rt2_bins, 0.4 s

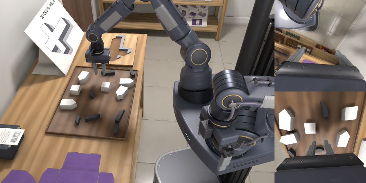R 454 -408 74, 0 0 -100, 93 -37 0, 29. L 230 279 296, 0 0 -100, 0 100 0, 110. Base. Camera 534 646 930, -18 -70 -69, -97 26 -1

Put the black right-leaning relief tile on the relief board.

0 178 208 128 127 129 126 187 128 128 128 128 128 128 0 128 128 128
